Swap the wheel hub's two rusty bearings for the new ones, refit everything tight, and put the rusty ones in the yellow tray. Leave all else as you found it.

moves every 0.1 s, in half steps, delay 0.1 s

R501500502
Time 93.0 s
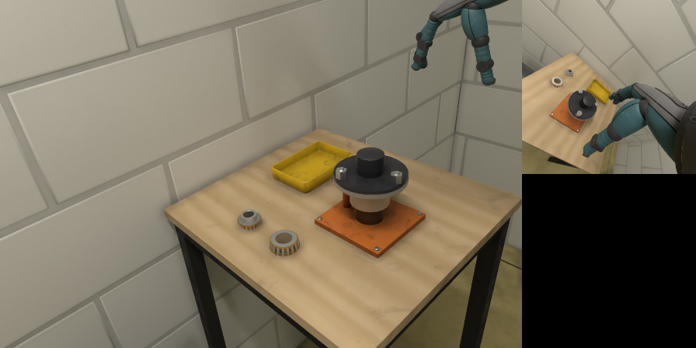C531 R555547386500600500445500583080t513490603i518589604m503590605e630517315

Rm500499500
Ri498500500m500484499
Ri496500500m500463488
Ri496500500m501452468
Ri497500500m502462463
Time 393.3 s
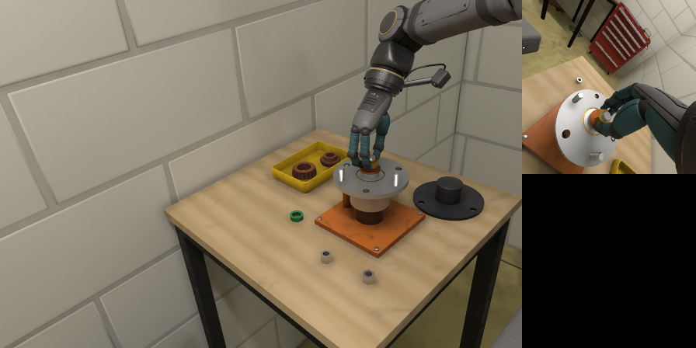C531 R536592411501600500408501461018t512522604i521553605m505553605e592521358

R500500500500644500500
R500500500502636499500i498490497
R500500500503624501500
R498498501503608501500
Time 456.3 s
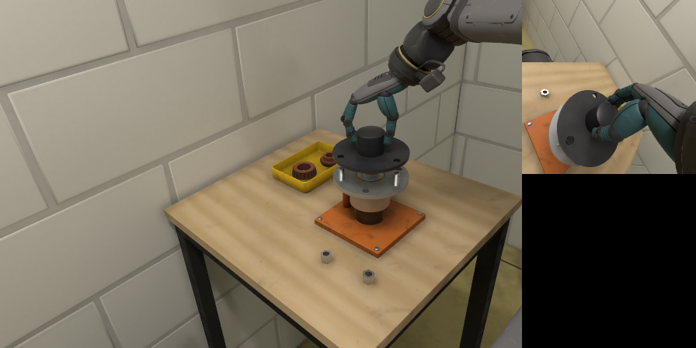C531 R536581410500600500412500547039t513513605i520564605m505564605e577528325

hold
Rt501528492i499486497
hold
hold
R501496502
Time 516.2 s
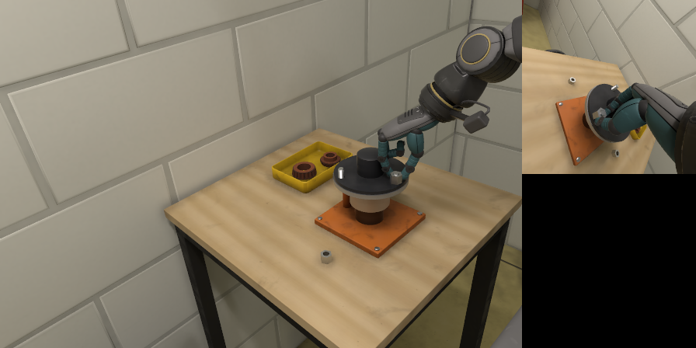C531 R545594402499600501406499534004t517527604i513550605m505538553e620519342

R494498492496464498500t500499500
R494500492498418497500t501498500i500501500
R495502496499380498500t501499500i500501500
R496500498500360500500t501496500i500503500
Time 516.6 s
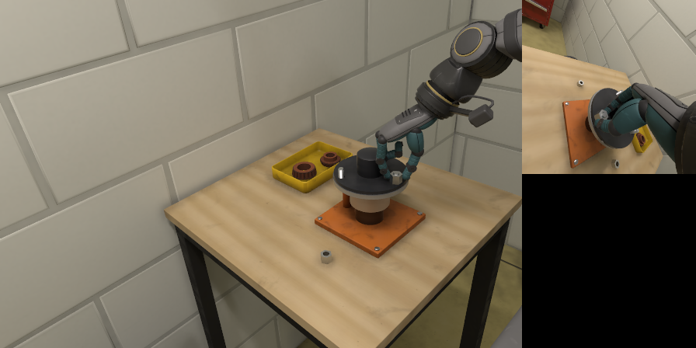C531 R544594401501600499401501490009t517525604i513555606m505538553e615518347

R496498501499354503500t498495500i500503499m500500502
R497496502501354504500t496495500i500504499m500499506
R497500499499354503500t496498500i500502500m500499504
R499502498498354501500m500498505
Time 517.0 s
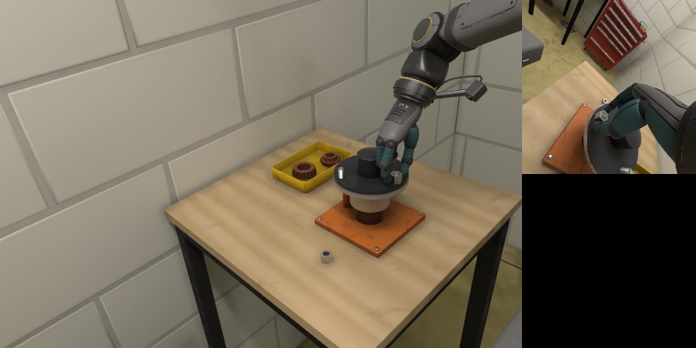C531 R543594401500600501433501426014t514520604i513558605m505537557e589521355

R501502497497354499500t499501500m500499503
R500500500497358499500t499503500i500499500m500500505
R500500500497394499500t500506500i500495500
R500500500497438499500
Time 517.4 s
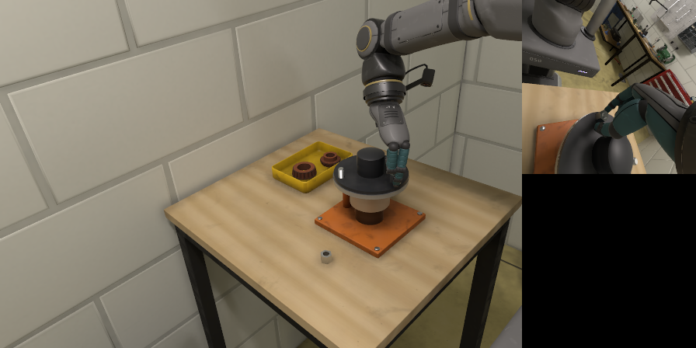C531 R543594401500600500511500401010t513524605i513556606m505536562e576528361

Rt500505500i500495500
R501498502500498500500t500504500i501494500
R501500502500538500500t500501499i501497499
R501500502503584501500t500508497i501491497m500500499
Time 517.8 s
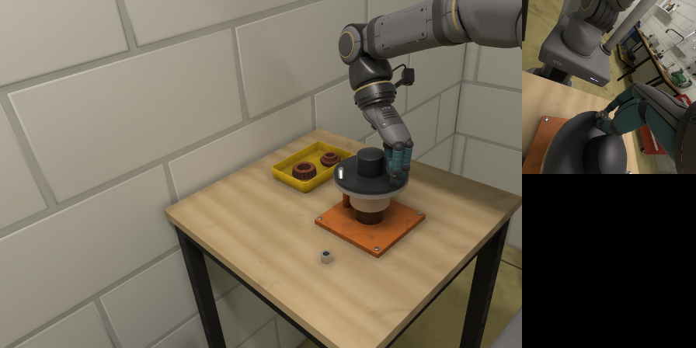C531 R543594400501600499512499401006t513526605i513553606m505536562e575528361

R502500503501622502500t501514495i502485494m500500497
R502498503500640500500t502517494i503483493
R502498503498644501500i503484494m500500497
R502498503500644500500m500500497
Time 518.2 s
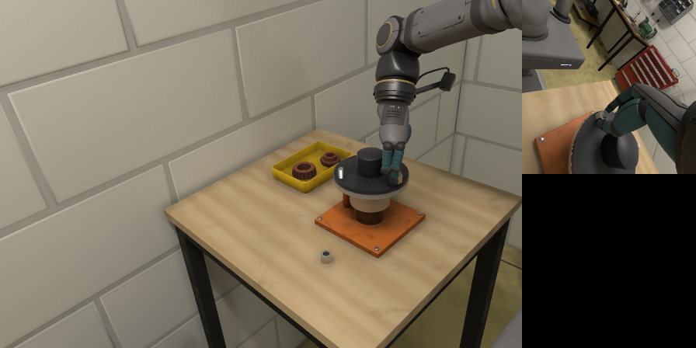C531 R543594401500600500434500425004t512527604i514551605m505536559e587522357

R504498502500646500500
R503498501500646500500m500500497
R503498501498644501500
R503498501501640502500
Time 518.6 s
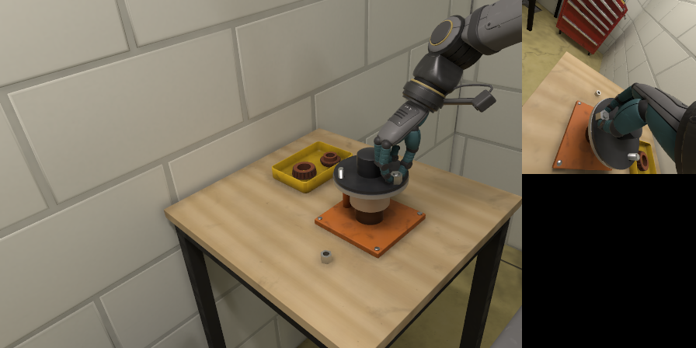C531 R544594401501600499400501498004t511528604i514551605m505537556e611518348

R501498502502604503500t505516495m500500498
R498496501502560503500t505513496i502486495
R498498501501524502500t502505498i500494498m500501500
R498498501500504500500t500500499i500501500m500500502
